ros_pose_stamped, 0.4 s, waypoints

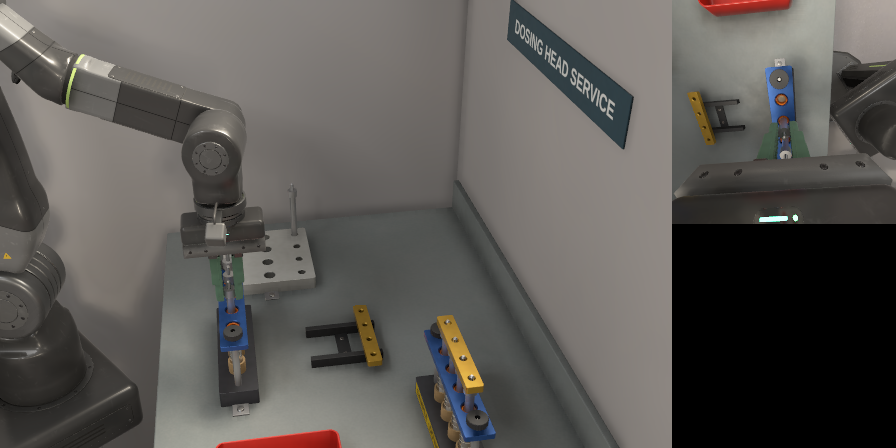R 258 -283 143, -1 -1 -100, -83 56 0, 15. Camera -255 -1082 809, 58 64 -51, 73 -68 -2
pose: {position: {x: 0.2582, y: -0.2835, z: 0.1434}, orientation: {x: 0.468, y: -0.884, z: 0.001, w: 0.005}}
gripper: {position: 0.0154}

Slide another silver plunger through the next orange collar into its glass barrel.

pose: {position: {x: 0.2579, y: -0.2833, z: 0.1430}, orientation: {x: 0.468, y: -0.884, z: 0.000, w: 0.005}}
gripper: {position: 0.0294}
